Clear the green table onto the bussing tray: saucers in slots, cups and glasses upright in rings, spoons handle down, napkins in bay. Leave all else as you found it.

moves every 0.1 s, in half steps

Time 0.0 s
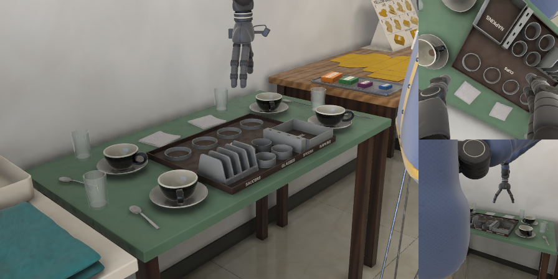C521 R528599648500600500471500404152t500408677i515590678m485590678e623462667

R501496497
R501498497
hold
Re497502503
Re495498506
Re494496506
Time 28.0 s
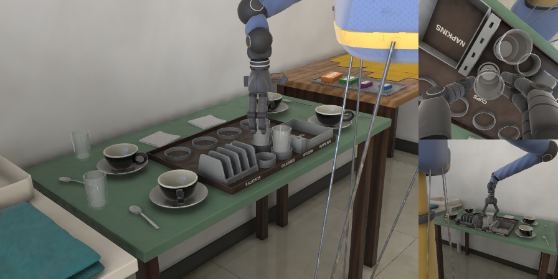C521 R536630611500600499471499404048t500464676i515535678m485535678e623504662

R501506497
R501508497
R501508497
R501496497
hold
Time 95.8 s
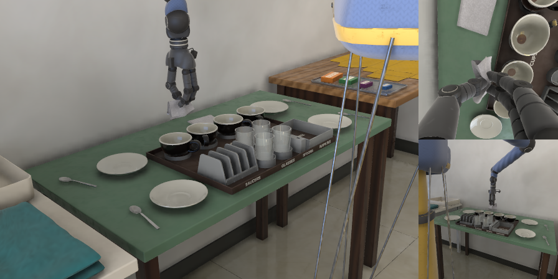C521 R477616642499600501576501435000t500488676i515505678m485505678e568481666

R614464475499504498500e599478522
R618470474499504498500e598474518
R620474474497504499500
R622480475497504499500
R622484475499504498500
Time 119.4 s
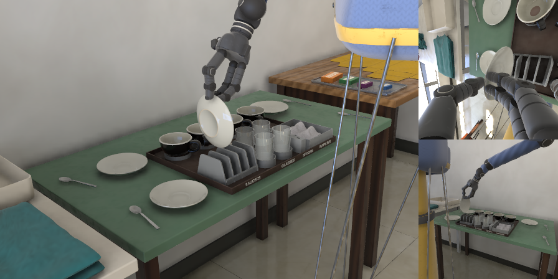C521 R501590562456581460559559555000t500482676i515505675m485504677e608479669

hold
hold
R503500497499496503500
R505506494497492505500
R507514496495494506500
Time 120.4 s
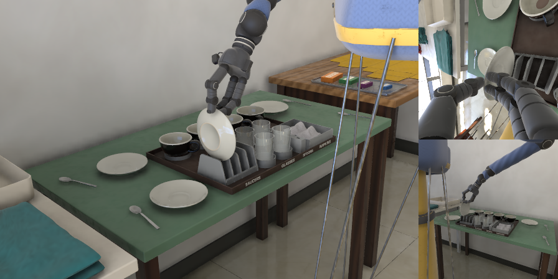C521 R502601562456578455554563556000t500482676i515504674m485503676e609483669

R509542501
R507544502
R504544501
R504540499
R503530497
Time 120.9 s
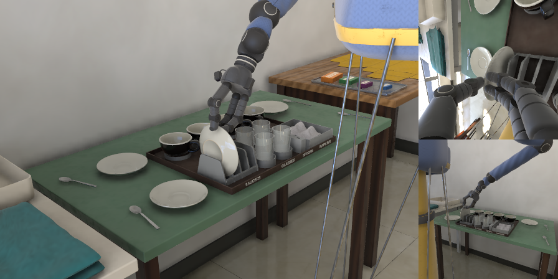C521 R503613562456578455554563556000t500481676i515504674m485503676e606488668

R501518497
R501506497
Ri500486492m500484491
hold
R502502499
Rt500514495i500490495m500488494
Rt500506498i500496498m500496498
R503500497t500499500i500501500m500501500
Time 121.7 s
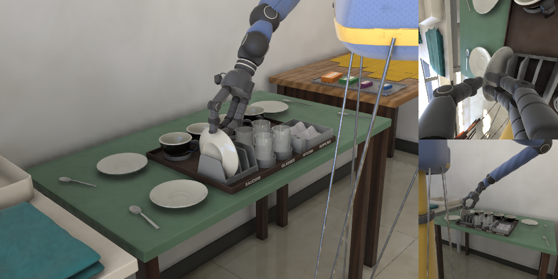C521 R502614563456577455554563555001t500478677i515502673m485501675e606490668

R503498497t500498500i500502500m500502500
R501494497t500498499i500504500m500504500
R501478497t500497499i500505500m500505500
R501458497t500490500i500517503m500520502
R493438498504498499500t500492501i500518504m500520503
R481428500508498498500t500497501i500516504m500517503e496464508
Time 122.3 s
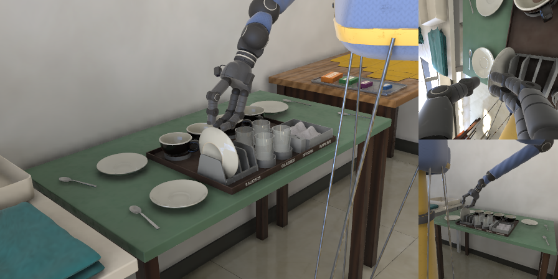C521 R502607563456578455554563556025t500470676i515516675m485517677e608486668

R450438501515494493500t500502500i500509502
R420460504524488488500i500505501m500504500
R399490506529486487500m500502500
R395512507531486486500
R399528506531486484500
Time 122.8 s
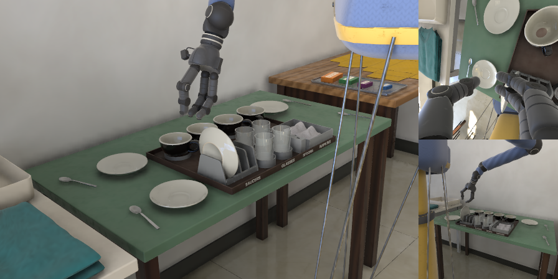C521 R481600565467589469552545573032t500472677i515526678m485526678e581488667

R405536504531486484500
R407540504531486484500
R407546504530486482500
R405552504528484483500
R405558504528484483500
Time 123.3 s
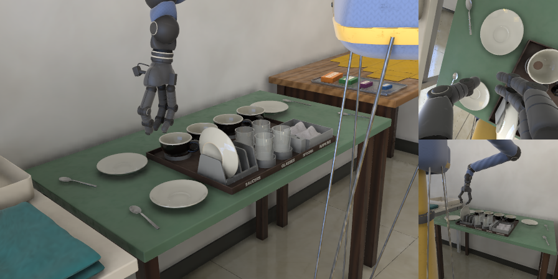C521 R456613568484598489545517588032t500472677i515526678m485526678e540495652

R407562504528486483500
R411564502526486482500
R413564504524486482500
R419568502524486484500
R431564500521488485500
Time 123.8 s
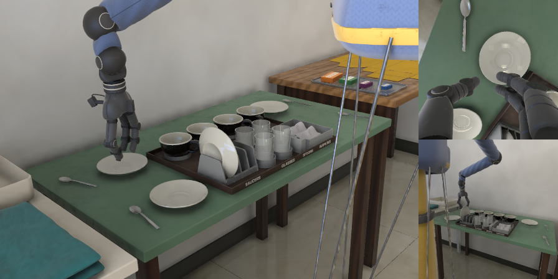C521 R432631571501600510533490594032t500472677i515526678m485526678e506501626

R454552500514492491500
R475536499509496495500
hold
R499502498
hold
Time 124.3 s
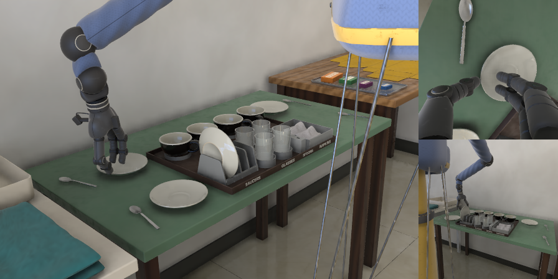C521 R425640571506598517529482594032t500472677i515526678m485526678e497505615

hold
R494506495501498502500
R488514495
R492520496
R499522498
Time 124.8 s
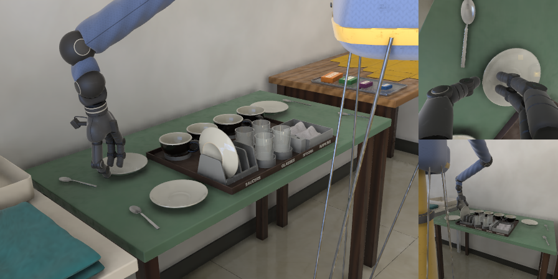C521 R423643571505598517528482594032t500472677i515526678m485526678e496507612

R503518501
R504510501
R506504505
R504502507
hold
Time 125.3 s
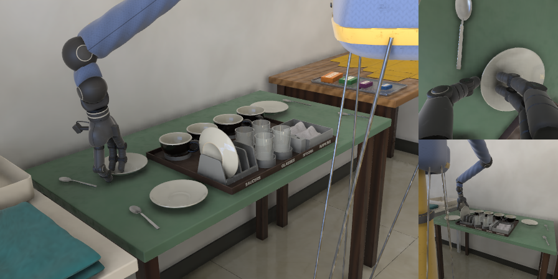C521 R423646572505598517528483594032t500472676i515526678m485526678e497508612

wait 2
Rt500504500i500496500m500495500
hold
Rt500504500
Rt500499500i500496500m500495500
Ri500496500m500495500
Rm500495500
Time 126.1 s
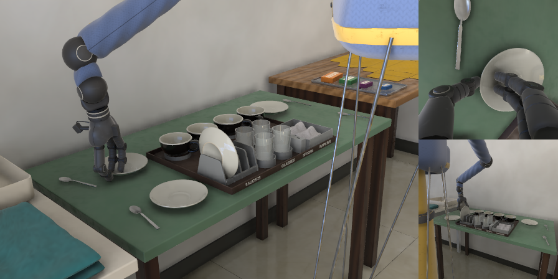C521 R423646573505598517528482594025t500473677i515520678m485521678e496508612

Ri500496501m500494500
Ri500496501m500494500
Ri500496500
Ri500494500m500493499
Rm500493499
Rt500501500i500499499
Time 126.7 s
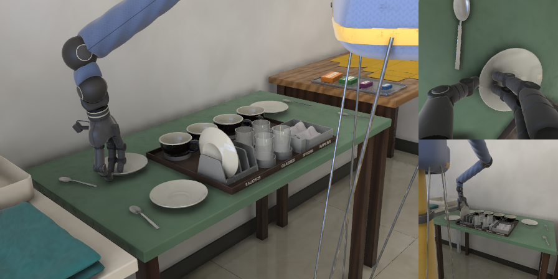C521 R423646573505598518528482594022t500472677i515517679m485515678e496508612

Ri500499499m500498500
Rt500509497i500492497m500493497
Rt500519493i500485494m500486494
R503502497t500525490i500480492m500481491
R503496497m500482492
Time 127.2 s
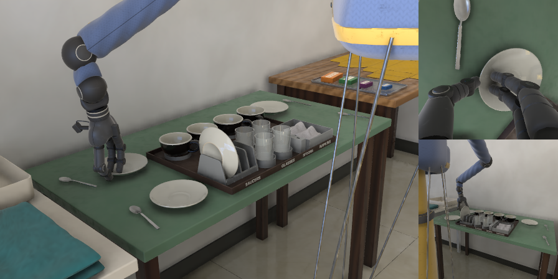C521 R423646573505598518528482594015t500474676i515512676m485510676e496508612

R503488497i500484494m500486494
R501478497m500491497
R501470497
R501464497t500522490i500488495m500490497
R501456497e498470515
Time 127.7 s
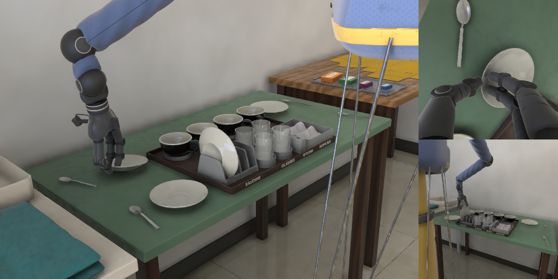C521 R424640573505598518528481594005t500479675i515507675m485505674e496505614

R501444497492500502500t500519492i500487495m500488495e498448526
R501436502487502504500i500486494m500487494e513444542
R504428511479502506500
R508422520471500509500i500486494m500486494
R513418529463500509500
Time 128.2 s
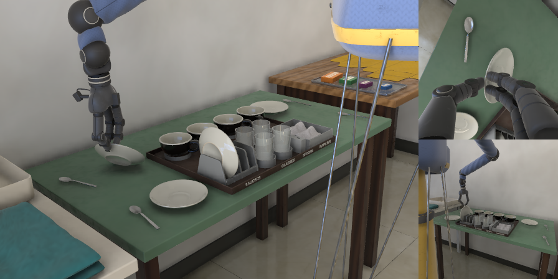C521 R424624575500600504529496596000t500483674i515506675m485505675e504492629

R511418534459500510500t500515494i500486494m500485493
R512426538457500511500i500485493m500484492
R512438538455502512500
R510456532460502512500m500483491
R508480520468500510500
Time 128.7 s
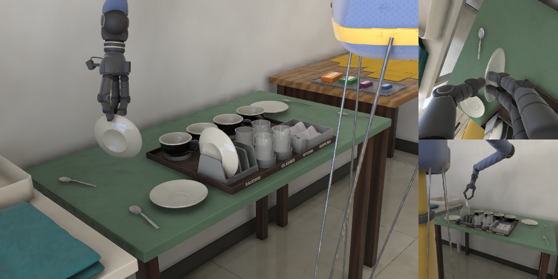C521 R427607584490594468528533590000t500483674i515505676m485504676e531488650

R516482505479502506500
R532458494490506503500
R554432485497510503500
R573418479497514503500
R586414480495516504500
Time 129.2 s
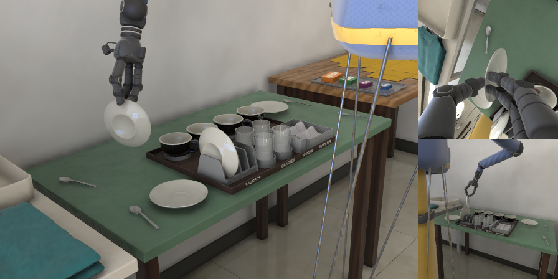C521 R438594583483590460533543584000t500483674i515505676m485504675e549485659

R586416482495516504500
R588422479494516502500t500515494i500485492m500483490
R589426477494516502500
R593430475494516502500
R599434476494518502500
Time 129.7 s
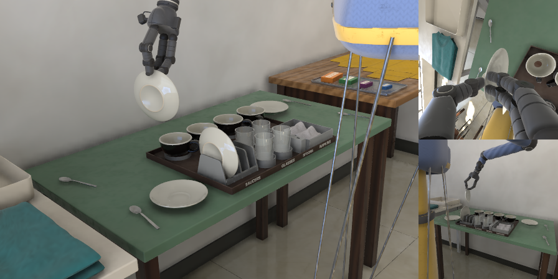C521 R462573577473588460544548576000t500483674i515505676m485504675e575478668

R603442474493518504500
R607450473491518505500
R611466472490518503500t500514495i500484492m500482490
R611488474490520503500
R601520475490518503500
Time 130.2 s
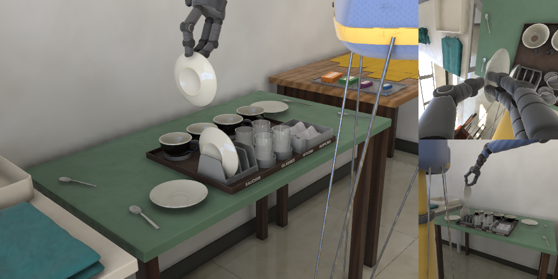C521 R491563571462584461555555563000t500482675i515504676m485503675e607471671

R585556478492514502500
R564584482494510502500
R541600490494506502500
R522592495
R511570496
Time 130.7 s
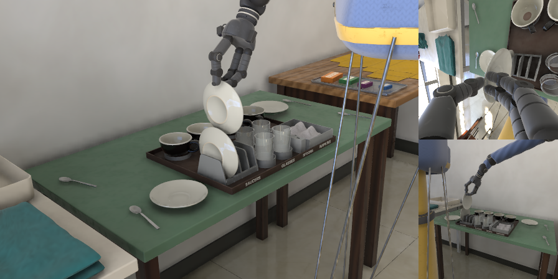C521 R506584567458581460559558555000t500482675i515504676m485503675e618474669

R505540496501500502500
R503516497
hold
hold
R503506501497500503500
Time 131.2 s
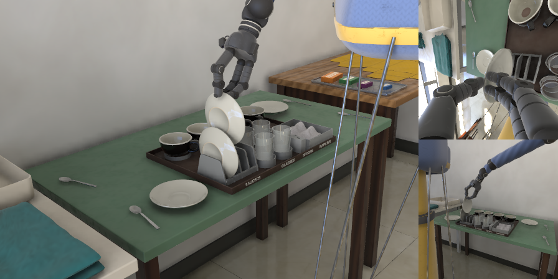C521 R507590567457581460559559555000t500482675i515504676m485503675e617476669

R503520503494500506500
R503530503t500516494i500484491m500481489e506498500
R503534501499500503500
R503538501
R506542500
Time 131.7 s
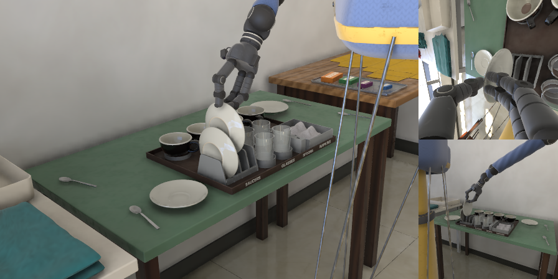C521 R507599568455578457557562553000t500482675i515504676m485502675e617478669

R509544501
R509544501
R504546501
R501542497
R501530497
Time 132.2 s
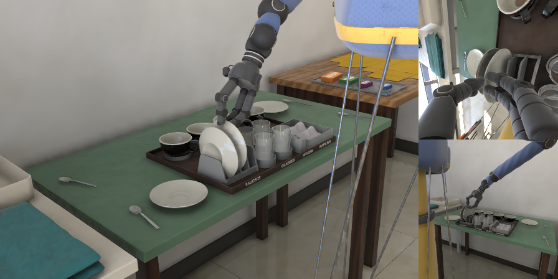C521 R508612569455578457557562553000t500482675i515504676m485502675e614484668

R503518497
R502506499
R503502497
R503502497500500500500
hold
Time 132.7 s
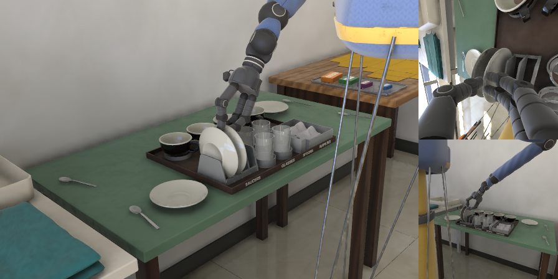C521 R508614569454578457557562553000t500481676i515503675m485501674e613485668

Rt500513496i500489494m500486492
R501500497t500504499i500496499m500495498
R503498497t500499500i500501500m500501500
Rt500498499i500502500m500503500
R501492497t500498499i500504500m500504500
R501476497t500497499i500505500m500505500
R499454496t500489500i500518501m500519502
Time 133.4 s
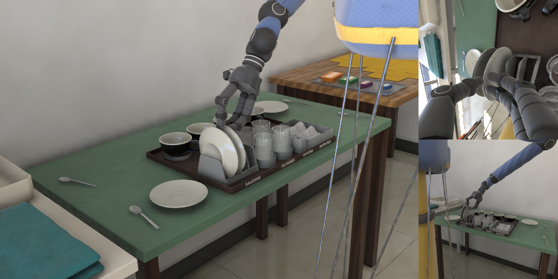C521 R508612569455578457557562553006t500477676i515506675m485505675e614484668

R491434492501504496500t500491501i500518502m500519503
R480424481500508487500t500495501i500516502m500517503
R459440469501514477500t500502501e439502504
R439460458505522467500i500504501e381524501
R431478454505526463500m500502500
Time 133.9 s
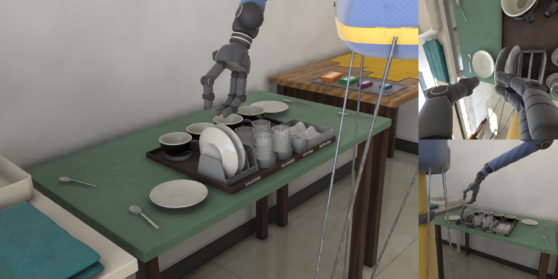C521 R500598564463585462571552547032t500471677i515525677m485525678e602484669

R434496456508526464500
R438508456509524468500m500501500
R441514458510524470500
R443520457511526469500
R443528457513526469500
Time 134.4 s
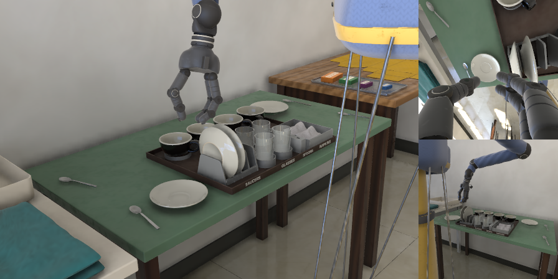C521 R484601553482595474592525529032t500472677i515526678m485526678e560494661

R443534457514526471500e351522437
R443542457515528472500
R441548458515528472500
R440558456517526474500
R440572456518526476500
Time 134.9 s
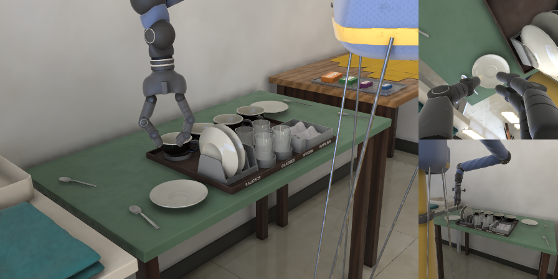C521 R468614543504599488600497507032t500472677i515526678m485526678e522502640

R447584458518526478500e393534397
R458592467516522483500e397502404
R468586477512514490500e417490421
R484566488507506496500e457504450
R496542495e489516478
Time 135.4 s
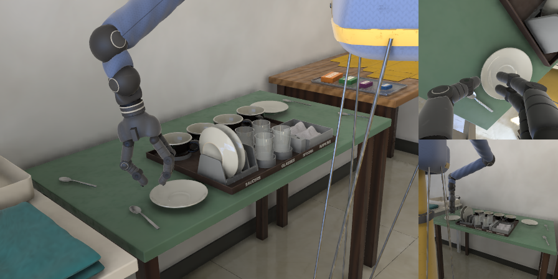C521 R458637536518598498598482489032t500472677i515526678m485526678e499505617

R501518497501502502500
hold
hold
R499512498
R499526498
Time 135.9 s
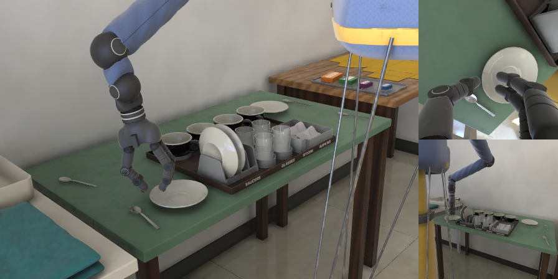C521 R457641536517599498598483488032t500472677i515526678m485526678e499507616

R501526497
R503518497
R510510497
R511506496
R510500497
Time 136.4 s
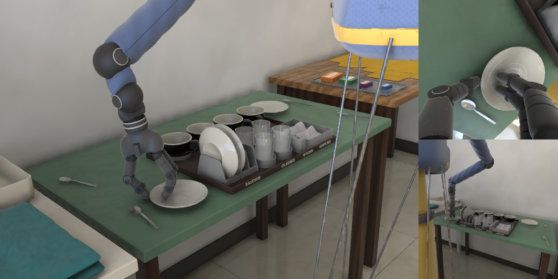C521 R459646536517599498598483488031t500472677i515526678m485526678e500511615

hold
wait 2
Rt500505500i500496500m500496500
hold
Rt500501500i500496500m500496500
R501498497i500496500m500496500
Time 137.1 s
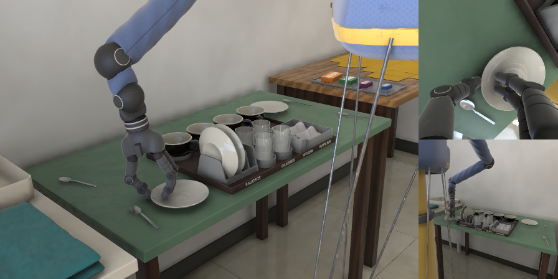C521 R459646536517599498598483488025t500474677i515521678m485522678e500511615

Ri500496500m500496500
Ri500496500m500495500
Ri500495500m500495500
Rm500495500
Ri500501500m500495500
Rt500502500i500499500m500499500
Rt500511496i500493497m500493497
Rt500520492i500486494m500487494
Rt500525490i500482493m500481492
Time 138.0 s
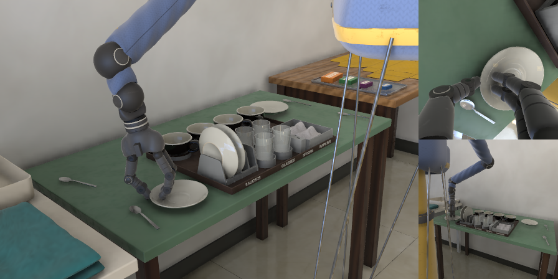C521 R459646536517598497598482488018t500475676i515515677m485516677e500510615

Rt500524490
R501496497m500487495
R501486497
R501476497i500489496m500491497
R502470499
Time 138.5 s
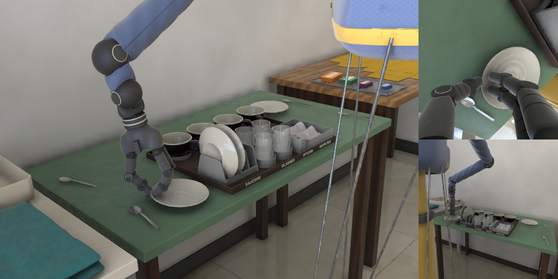C521 R459643536518598497598482488008t500479676i515509675m485508674e499509616

R502464499t500521490i500489496m500490497
R501454497
R501444497502500506500e495454518
R506434498503500516500t500517493i500487495m500488495e494430527
R515428495503500524500e511434543
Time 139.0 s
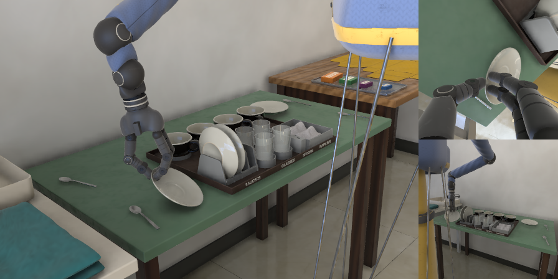C521 R459630536513599499598487488001t500485673i515509675m485508675e499498620

R527420494503498530500
R536418495505498536500i500485494m500486494
R540420494506500540500
R541432491507500542500i500484492m500484493
R539450492507500544500
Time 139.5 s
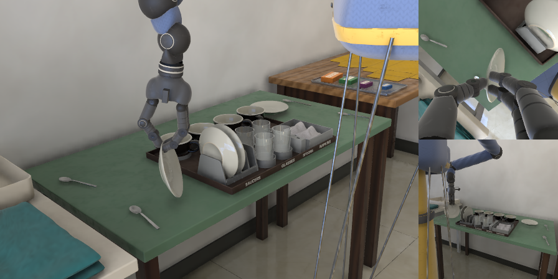C521 R468610535478598503597522489000t500487673i515509676m485508676e507489632

R533468492505500538500
R523482493501498525500
R516470497502494512500e522492523
R518436505499488504500e529460533
R522404518499482503500e560450559
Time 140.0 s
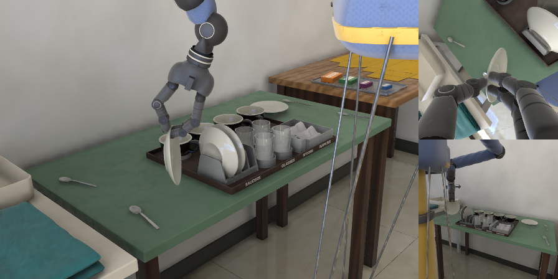C521 R474599535458591503591542493000t500487673i515509676m485508676e512487637

R526394538498478501500t500514495i500483492
R527402552498478501500
R524420557498478501500
R519436561498478501500
R518448564496480501500
